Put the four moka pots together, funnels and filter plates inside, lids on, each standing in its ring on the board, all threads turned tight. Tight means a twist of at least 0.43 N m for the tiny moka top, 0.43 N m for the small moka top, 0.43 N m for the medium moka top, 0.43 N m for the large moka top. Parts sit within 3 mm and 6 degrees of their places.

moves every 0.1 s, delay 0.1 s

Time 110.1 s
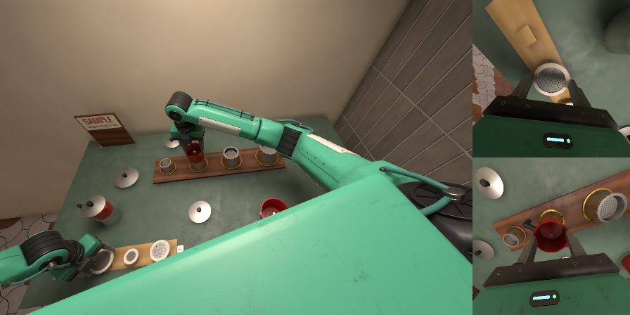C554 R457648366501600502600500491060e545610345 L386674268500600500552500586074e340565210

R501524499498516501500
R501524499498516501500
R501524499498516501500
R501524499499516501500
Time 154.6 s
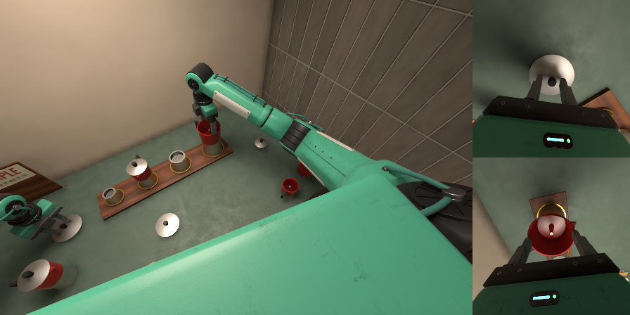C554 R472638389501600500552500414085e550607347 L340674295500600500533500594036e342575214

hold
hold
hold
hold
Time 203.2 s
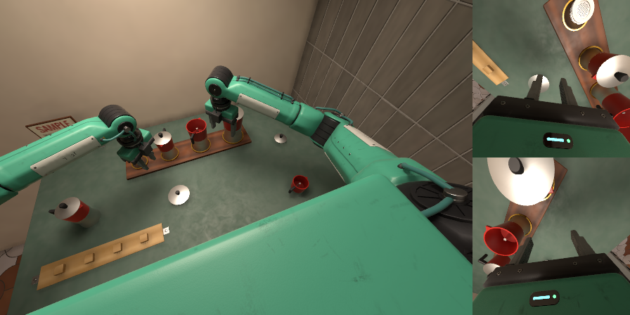C555 R493636375500600502594501466080e584597346 L422647340500600500533500594036e362583271

R554515472498458500500 L535534474
R554516472499458500500 L531532477
R554516471499458500500 L524529480
R554516471499459499500 L516521487
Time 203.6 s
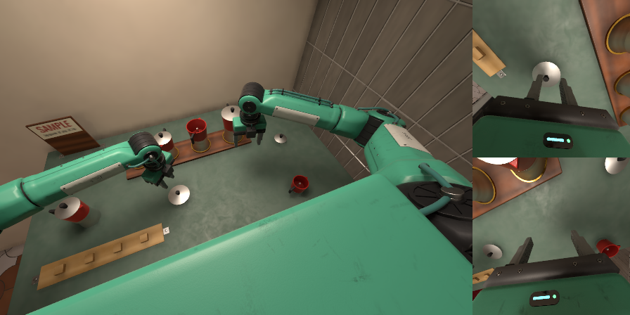C555 R517643363499600500595501530080e610592336 L437661330499600500533500594036e367593271

R553516471500459499500 L509514492
R552516471500458500500 L504508496
R552516472500459500500
R551516473500460499500
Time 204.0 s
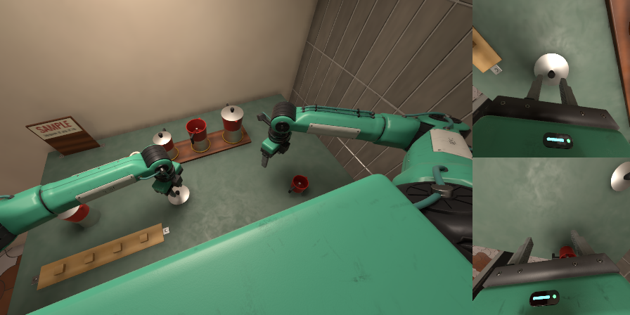C555 R541650350499600500559501581080e631581321 L440667327499600500533500594036e368596271

R548515474500461499500 L499499499
R541514477499466500500
R534513481499473500500
R523511487500482500500
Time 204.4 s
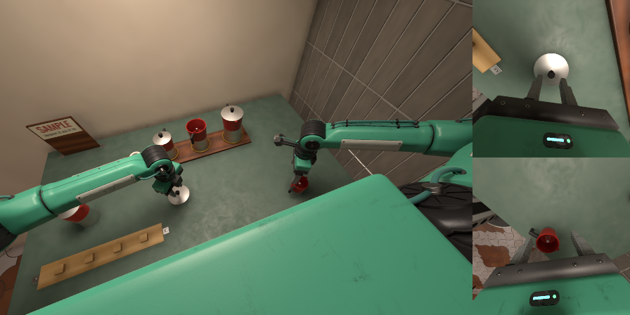C555 R561657340500600499507501600080e643568308 L440667327499600500534500594036e368596272

R513509492500489500500
R505505496
R501501498
hold
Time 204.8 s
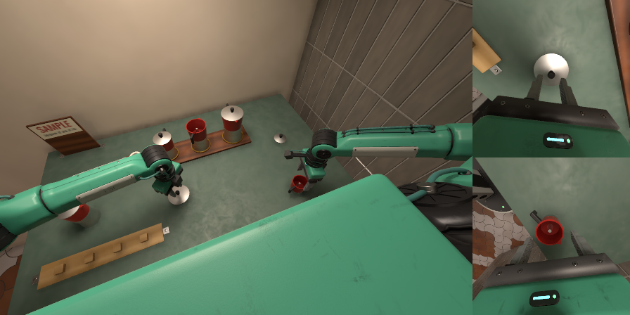C555 R566661337500600499493501600080e644566306 L440667327500600500533500594036e368595271

hold
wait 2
R498499499 L499500498
R497499499 L498500498
hold
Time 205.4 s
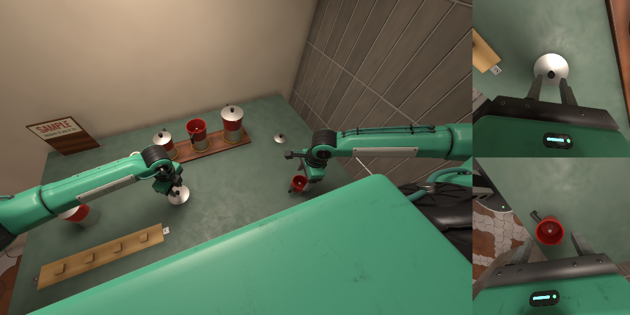C555 R566661337500600499493501600080e644567307 L440667327499600500533500594036e367595271

hold
hold
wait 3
R499504498 L499503498
R499509496501499500500 L499508498
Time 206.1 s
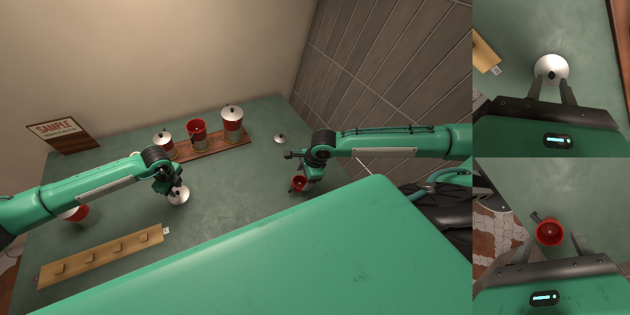C555 R566662337500600499493501600080e644567307 L439668327500600500534500594036e368596271

R499513496 L499512499
R499514497 L499513499
R499513498 L499511499
R499509499 L500507499
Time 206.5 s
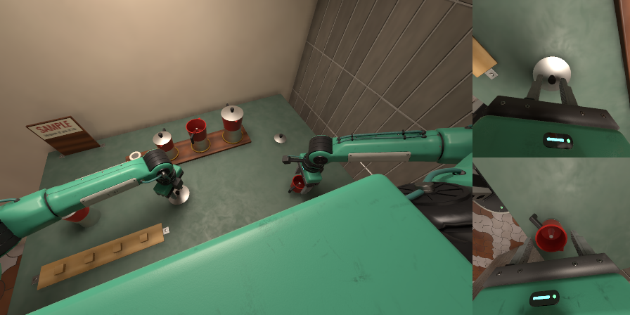C555 R566668336500600499492501600080e643570308 L439673327500600500533500594036e369598270

R499504499 L500504499
hold
hold
L499499498
R500499499500501500473 L499499498500500500471
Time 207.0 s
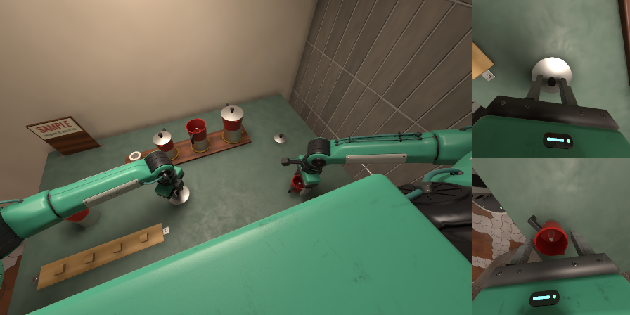C555 R566669336500600500492500600080e643571308 L439674327500600500534500594036e369599270

hold
hold
hold
R499498498
R499495498 L499496499
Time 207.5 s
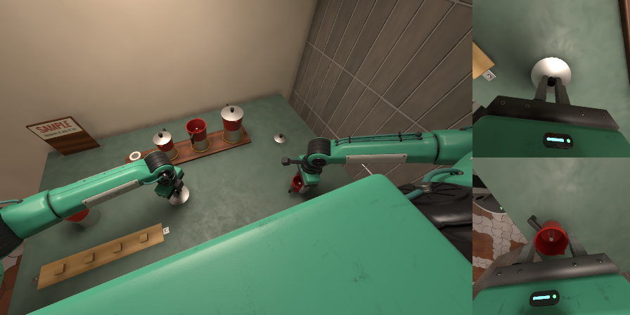C555 R566669336500600499493501600062e643571308 L439674327499600500534500594016e369599270

R500491499 L499491499
R500486499 L500484499
R499481499 L500478499e496488504
R499478499 L500474499
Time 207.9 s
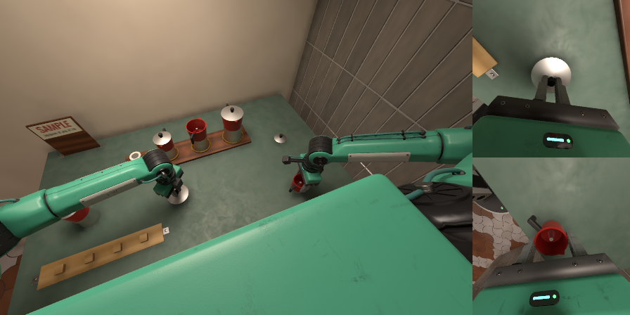C555 R566665336500600500493500600062e644568307 L439670327500600500534500594016e367596271

R500478498 L500474498
R500483498 L499479499
R500489499 L499486499
R500494499 L499493499
